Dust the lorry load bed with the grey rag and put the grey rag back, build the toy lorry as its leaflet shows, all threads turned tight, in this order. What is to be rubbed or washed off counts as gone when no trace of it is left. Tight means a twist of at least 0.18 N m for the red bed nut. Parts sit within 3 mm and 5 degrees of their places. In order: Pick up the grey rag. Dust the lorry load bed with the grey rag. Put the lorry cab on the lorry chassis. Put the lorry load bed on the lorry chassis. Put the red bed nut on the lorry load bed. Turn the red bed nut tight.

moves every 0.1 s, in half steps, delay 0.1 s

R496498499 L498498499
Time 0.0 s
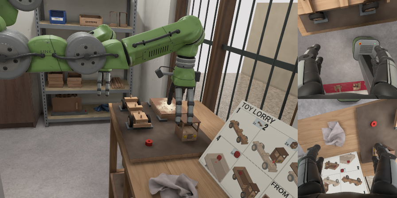C521 R527574427500600500490500600126t518426647i518574647m482574647r482426647e457527399 L449592518500600500510500400126t518574647i518426647m482426647r482574647e388552476

hold
hold
R499498497 Le504516501
Le506522502
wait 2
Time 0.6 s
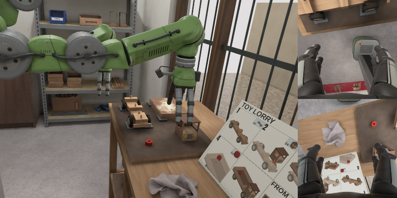C521 R527574427500600500490500600126t518426647i518574647m482574647r482426647e457527399 L449592518500600500510500400126t518574647i518426647m482426647r482574647e389553476

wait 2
R497498497
R496500494 B500501500
R495500491 Le504514501 B501502501
R495498491 B501503501
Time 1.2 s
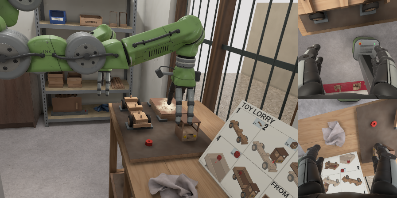C521 R527574427500600500490500600126t518426647i518574647m482574647r482426647e456527399 L449592518500600500510500400126t518574647i518426647m482426647r482574647e389553477

R497498490 L498500499 B502504501
R496500488 B502504501
R494500487 B502504501
R493498484500502500500 B502505501
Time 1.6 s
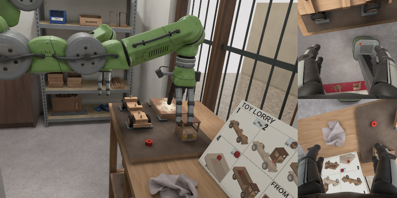C521 R527574427500600500490500599126t518426647i518574647m482574647r482426647e457527400 L449592520500600500510500400126t518574647i518426647m482426647r482574647e389554478

R492498482 B502506502
R493498480 B502507502
R495498481 B503507502
R493498480 B503507502
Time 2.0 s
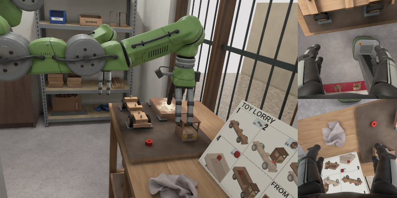C521 R527574427500600500490500600126t518426647i518574647m482574647r482426647e456528401 L450592523500600500510500401126t518574647i518426647m482426647r482574647e390554481

R494500478 B503508502
R494500474500502500500 B503509502
R492498473 B504510502
R490498472 B504510503
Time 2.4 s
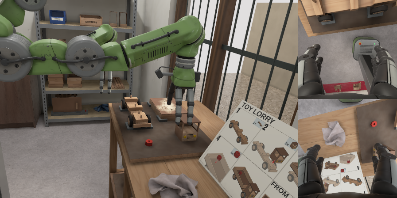C521 R527574427500600500490500600126t518426647i518574647m482574647r482426647e456530403 L450592527500600500511500401126t518574647i518426647m482426647r482574647e390554485

R490498472500502500500 B504510503
R493500471 B504511503
R492500468 B505511503
R490498467 B505512503
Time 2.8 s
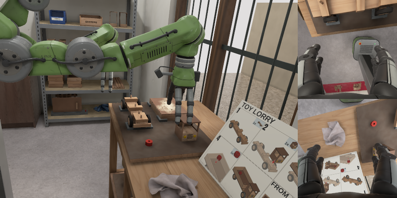C521 R527574427500600500491500600126t518426647i518574647m482574647r482426647e455531405 L450592532500600500512500401126t518574647i518426647m482426647r482574647e391554489

R491498466500502500500 B505512504
R490500463 B505513504
R490498463499502502500 B505513504
R490498463499502502500 B505514503
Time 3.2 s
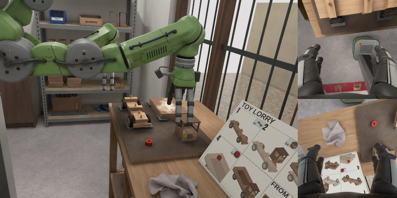C521 R527574427500600500490500600126t518426647i518574647m482574647r482426647e455532407 L451592538500600500513500401126t518574647i518426647m482426647r482574647e392554495

R488498462 B505514504
R489500460 B506515504
R489498460500502500500 B506515504
R489500460 B506515504
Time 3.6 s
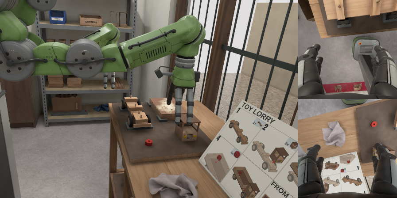C521 R527574427500600500490500599126t518426647i518574647m482574647r482426647e454533411 L451592545500600500514500401126t518574647i518426647m482426647r482574647e393554501

R488498459500502500500 B506515504
R487498457 B506515504
R487500457500502500500 B506516504
R487500457 B506516505
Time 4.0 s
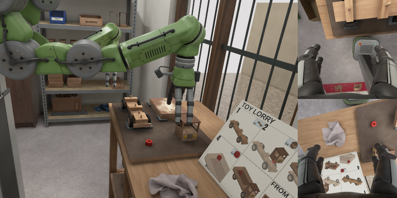C521 R527574426500600501490499600126t518426647i518574647m482574647r482426647e454534414 L452592553500600500515500401126t518574647i518426647m482426647r482574647e394554508

R489498457497502501500 B506516505
R489498457497502501500 B506516504
R488498455500502500500 B506517504
R487500454500502500500 B507517504
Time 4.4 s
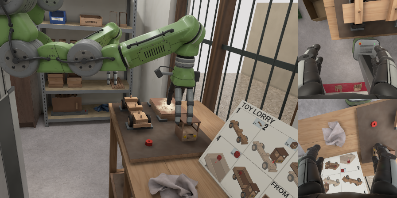C521 R527574426500600500491500600126t518426647i518574647m482574647r482426647e453534419 L452592561500600500516500401126t518574647i518426647m482426647r482574647e395554516

R487498454500502500500 B507517505
R488500456500502500500 B507517505
R488500456 B506517505
R486498455499502502500 B506517504
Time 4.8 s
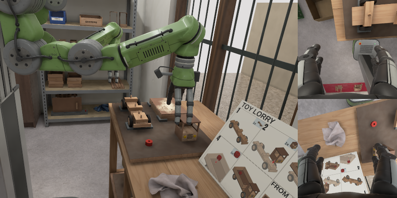C521 R527574426500600501491499600126t518426647i518574647m482574647r482426647e453535424 L452592569500600500518500402126t518574647i518426647m482426647r482574647e395554523

R487498455 B507517504
R488498453498502499500 B507517505
R490500454498502499500 B506516505
R487500455500502500500 B506516504
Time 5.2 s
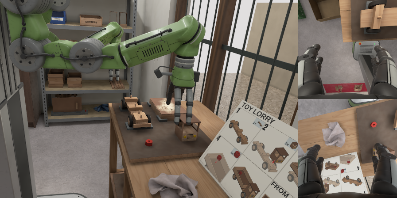C521 R526574426500600500490500600126t518426647i518574647m482574647r482426647e453534429 L452592578500600500519500402126t518574647i518426647m482426647r482574647e396554531

R485498454500502500500 B507517504
R487498455500502500500 B507517505
R488498458e494492486 B506516505
R488500459500502500500e494490486 Le504508502 B506516504
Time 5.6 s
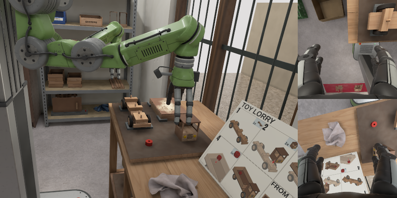C521 R526574426500600500491500600126t518426647i518574647m482574647r482426647e453534434 L452592586500600500520500402126t518574647i518426647m482426647r482574647e397554539

R488498459500504500500 L498498499 B506516504
R489500458 B506516504
R489498458 B506515504
R488500459 B506515504
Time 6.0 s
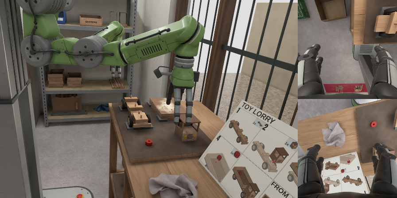C521 R526574426500600501491499600126t518426647i518574647m482574647r482426647e453533438 L452592594500600500522500402126t518574647i518426647m482426647r482574647e397555546

R487498461498502499500 B506515504
R489498462 B506515504
R488498464500502500500 B506514504
R490500465 B505513504
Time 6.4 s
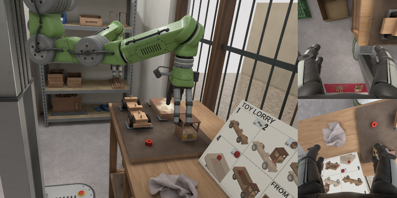C521 R526574426500600500491500600126t518426647i518574647m482574647r482426647e454533443 L452592602500600500523500403126t518574647i518426647m482426647r482574647e398555553

R490500465499502502500 B505513504
R489498464 B505513504
R489498466498502499500 B505513503
R490498469 B505512503
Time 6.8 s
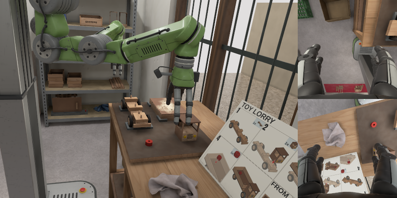C521 R526574426499600500491500600126t518426647i518574647m482574647r482426647e455532447 L451592608500600500524500403126t518574647i518426647m482426647r482574647e398555559

R489498471500502500500 B504511503
R491498472 B504511503
R491500472 B504511503
R491500472 B504510503
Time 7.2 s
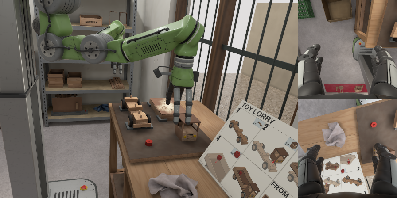C521 R526574427500600500491500600126t518426647i518574647m482574647r482426647e456532452 L451592615500600500525500403126t518574647i518426647m482426647r482574647e398555566

R494498475 B504509503
R493498477500502500500 B504509502
R492498479 B503508502
R493498480 B503508502
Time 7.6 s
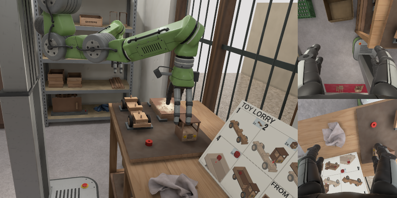C521 R526574426500600500491500600126t518426647i518574647m482574647r482426647e457532454 L451592619500600500526500403126t518574647i518426647m482426647r482574647e398555569

R492498481 B503507502
R493498484 B503507502
R495498485 B502506502
R495498485498502499500 B502505501
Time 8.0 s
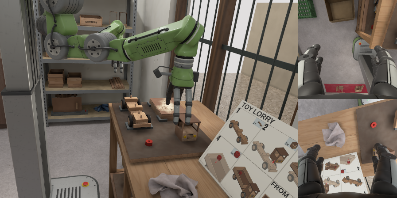C521 R526574427500600500491500600126t518426647i518574647m482574647r482426647e458532456 L450592623500600500526500403126t518574647i518426647m482426647r482574647e398555573

R494500487 B502504501
R495500490 B501504501
R496498491 B501504501
R497498493
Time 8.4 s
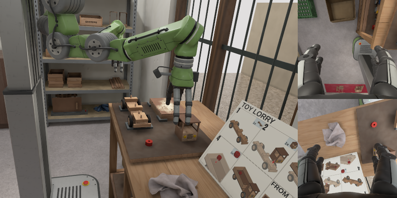C521 R526574426500600500491500600126t518426647i518574647m482574647r482426647e458532457 L450592625500600500526500404126t518574647i518426647m482426647r482574647e398555575

R496498495 B501502501
hold
hold
hold
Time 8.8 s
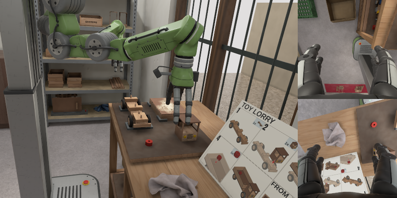C521 R526574427500600500491500600126t518426647i518574647m482574647r482426647e458532458 L450592626500600500527500404126t518574647i518426647m482426647r482574647e398555576

R498500499500498500500
R499510494500486500500t500506500i500494500m500494500r500506500
R498522487500472500500t500512500i500489500m500489500r500511500
R500534481500458500500t500511500i500489500m500489500r500511500
